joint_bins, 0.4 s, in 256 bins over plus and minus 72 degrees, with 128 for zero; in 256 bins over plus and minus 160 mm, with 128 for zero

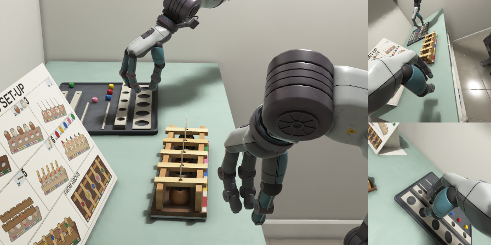R joints 84 71 -94 108 49 -45 51, 663 -378 106, 1 0 -100, 100 7 1, 25, tips 21 35 154, 34 81 154, 9 81 154. L joints 48 54 -32 92 94 -82 -61, 638 349 142, 0 0 -100, -15 99 0, 20, tips 21 -38 153, 30 -78 155, 6 -78 154. Torso joints 554. Base. Camera 923 974 559, -25 -89 -38, -96 26 2

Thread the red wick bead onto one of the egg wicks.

125 128 130 121 120 118 152 53 128 128 128 128 128 128 128 128 128 128 128 128 128 128 128 128 43 128 128 128 128 128 128 128 128 128 128 128 128 128
